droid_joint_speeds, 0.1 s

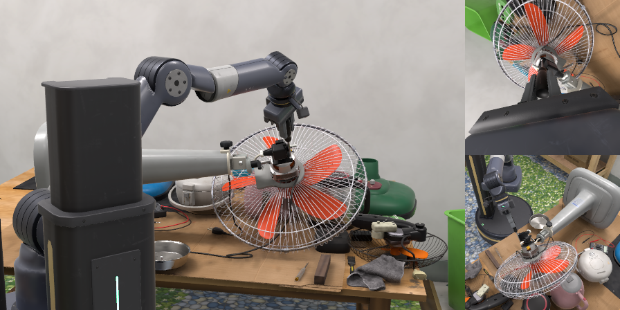R joints 85 51 33 24 65 -103, 206 -707 360, 41 -48 -78, -10 82 -56, 21. Torso joints 321. Camera -1120 416 683, 79 -57 -22, -58 -82 1

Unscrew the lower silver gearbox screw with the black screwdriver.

[-0.01, -0.02, 0.04, -0.06, -0.06, 2.04, 1.00, 0.000]
